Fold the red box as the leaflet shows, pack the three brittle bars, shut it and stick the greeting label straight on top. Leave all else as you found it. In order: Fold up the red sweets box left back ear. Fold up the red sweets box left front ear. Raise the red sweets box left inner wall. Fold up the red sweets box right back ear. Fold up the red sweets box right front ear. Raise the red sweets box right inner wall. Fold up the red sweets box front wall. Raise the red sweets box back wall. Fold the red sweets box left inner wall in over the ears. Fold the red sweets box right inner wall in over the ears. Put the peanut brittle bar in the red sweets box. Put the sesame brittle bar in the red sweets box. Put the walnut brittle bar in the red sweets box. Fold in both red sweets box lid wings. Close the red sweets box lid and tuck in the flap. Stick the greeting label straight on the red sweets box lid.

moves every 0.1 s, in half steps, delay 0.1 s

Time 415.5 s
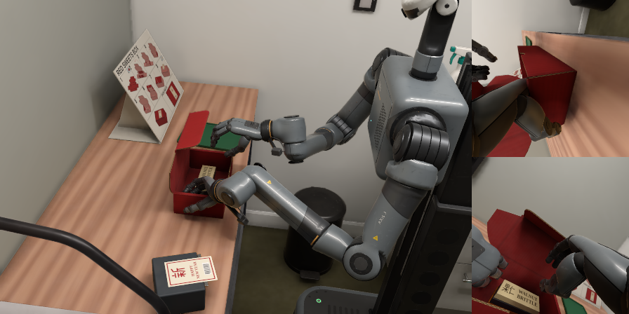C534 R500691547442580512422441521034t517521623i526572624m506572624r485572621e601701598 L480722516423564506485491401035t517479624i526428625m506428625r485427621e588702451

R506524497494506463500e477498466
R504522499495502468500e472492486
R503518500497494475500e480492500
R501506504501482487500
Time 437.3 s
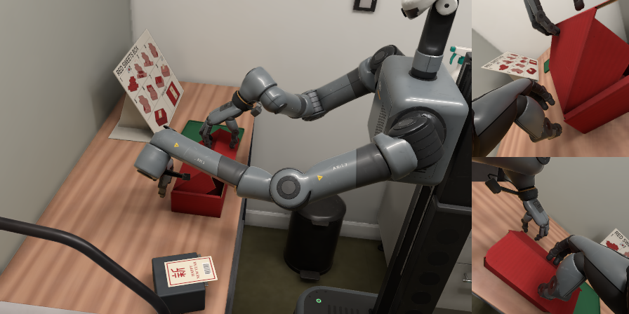C534 R499687547504600500400504507051t517513623i527580625m506580625r484580621e574682604 L460714528495599515496515401040t517481624i526425625m506425624r485425621e541665466

L530526543
Ri500499499 L522518524
hold
hold
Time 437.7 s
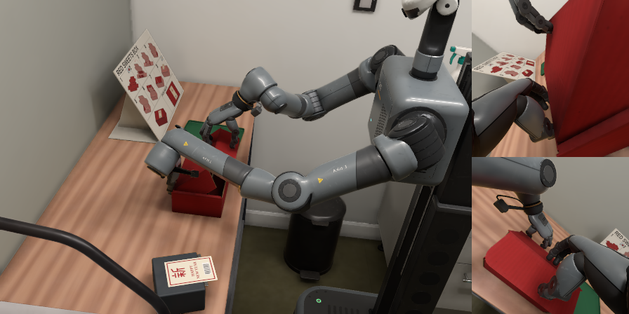C534 R499687547504600500400504507051t517513623i527580625m506580625r484580621e574682604 L464718535495599515496515401040t517481624i526425625m506425624r485425621e543669468

L500500500
R500500500500500503500
R500504500500500511500
R500508500502498521500
R503510500502498527500
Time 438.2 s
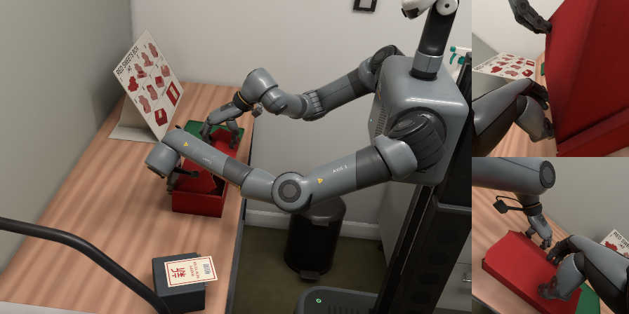C534 R498687547500600500400500507050t517513623i527580624m506580625r484580621e576683605 L464719535495599516496515401040t517481624i526425625m506425624r485425621e543669468

R503510500502498527500
R500508500502500524500
R497506500500500523500
R497506500500500523500
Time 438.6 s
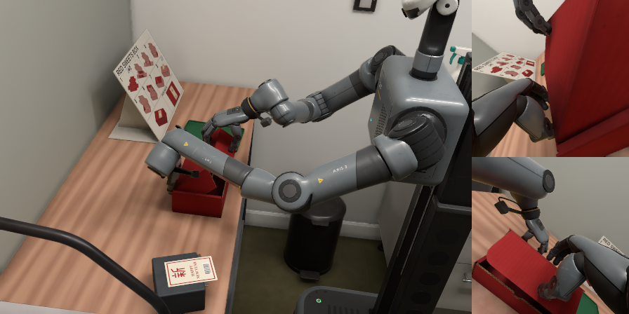C534 R498689547483599501402483505050t517513623i527580624m506580625r484580621e582686609 L464718535495599516496515401040t517481624i526425625m506425624r485425621e543669468

R496506501500500520500
R490518502500500511500t501501500
R484528502500500503500
R479532502500500486500
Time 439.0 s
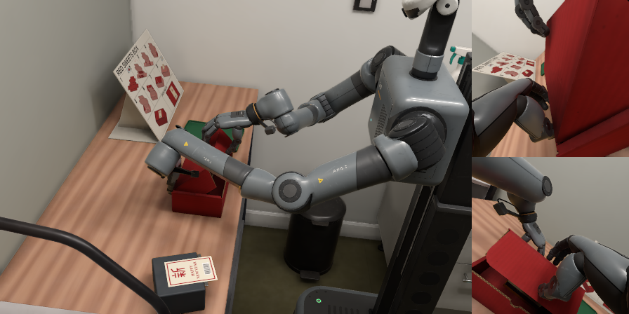C534 R496691547468595502405468505051t517513623i527580624m506580625r484580621e586688612 L465718535495599516496515401040t517481624i526425625m506425624r485425621e543669468

R477530503498500473500
R487530502500500477500t500502501
R497532500500500489500i500500501e497500500
R506530500500500500500i500499501e510504507
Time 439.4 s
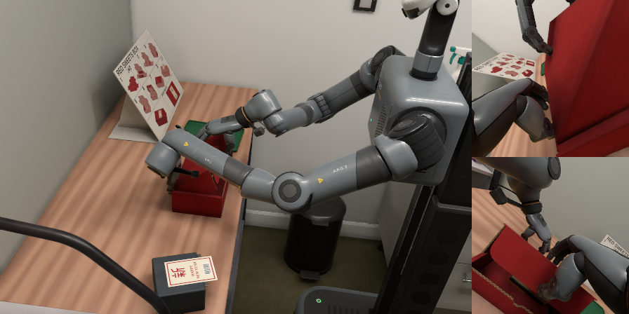C534 R493696547480598501402480505053t517511623i527580624m506580625r484580621e583687609 L464718535495599516496515401040t517481624i526425625m506425624r485425621e543669468

R511530500502500507500t500509499i500496500m500497499r500496500
R514530500500500514500r500495500
R514526500500500517500
R511516500m500496500 Li500500499
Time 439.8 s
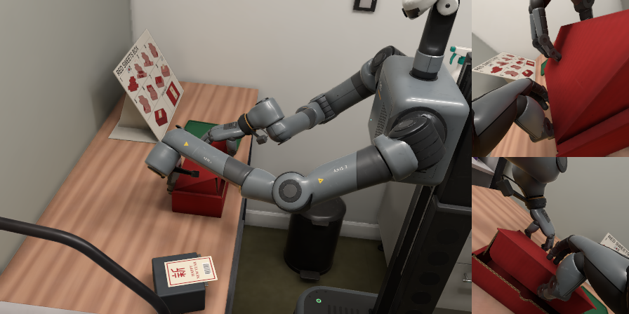C534 R495701547477597502403477505055t517510624i527581625m506582624r485578621e587689611 L465718535495599515496515401040t517481624i526425625m506425624r485425621e543669468

R506508500500500503500i500495500m500495500
Rt501505500
hold
R503504500501500496500t500504500i500496500m500496500r500499500 Li500500501
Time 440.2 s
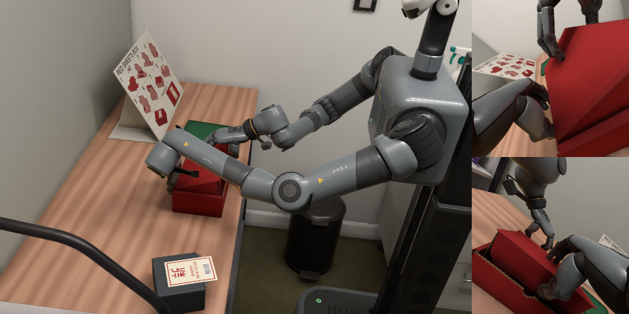C534 R496703547470595502405470505054t517512624i527581625m506583625r485577621e590690612 L464718535495599516496515401040t517482624i526425624m506425624r485425621e543669468

R508504500500500489500t500502500i500499500m500499500r500499500
R516504498498500479500t499500500i500501500m500501500r500501500
R518504498498500476500t500499500i500501500m500501500r500502500
R518504498498500476500t500499500i500501500m500501500r500502500
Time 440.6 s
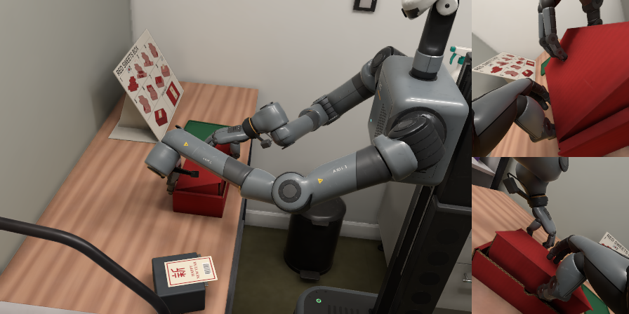C534 R497703547475597502403475505056t517510624i527582625m506584625r485576621e588690611 L464718535495599516496515401040t517482624i526425625m506425624r485425621e543669468

R516506498500500475500r500502500
R513508498500500475500
R510510498500500477500
R510512498500500480500m500498500
